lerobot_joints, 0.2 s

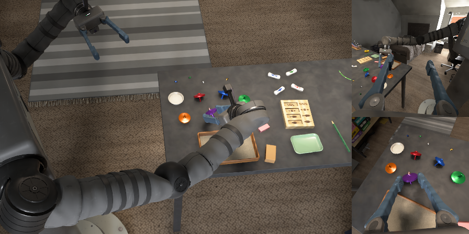R joints 61 8 -40 39 -133 102 -117, 673 -30 56, -9 66 -75, 98 17 3, 43. L joints 7 34 18 115 -92 105 -91, 415 227 291, 12 -99 -7, -99 -11 -10, 98. Camera 154 -674 1235, 28 49 -83, 88 -48 1
{"right_j1.pos": 61.2, "right_j2.pos": 8.1, "right_j3.pos": -40.4, "right_j4.pos": 39.1, "right_j5.pos": -132.6, "right_j6.pos": 102.3, "right_j7.pos": -116.6, "right_grip.pos": 35, "left_j1.pos": 7.0, "left_j2.pos": 34.4, "left_j3.pos": 18.1, "left_j4.pos": 115.0, "left_j5.pos": -92.1, "left_j6.pos": 104.7, "left_j7.pos": -90.7, "left_grip.pos": 79}

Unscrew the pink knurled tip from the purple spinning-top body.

{"right_j1.pos": 56.0, "right_j2.pos": 12.0, "right_j3.pos": -34.1, "right_j4.pos": 50.8, "right_j5.pos": -130.7, "right_j6.pos": 101.8, "right_j7.pos": -111.2, "right_grip.pos": 27, "left_j1.pos": 11.1, "left_j2.pos": 29.0, "left_j3.pos": 11.3, "left_j4.pos": 116.3, "left_j5.pos": -99.0, "left_j6.pos": 96.3, "left_j7.pos": -84.9, "left_grip.pos": 68}
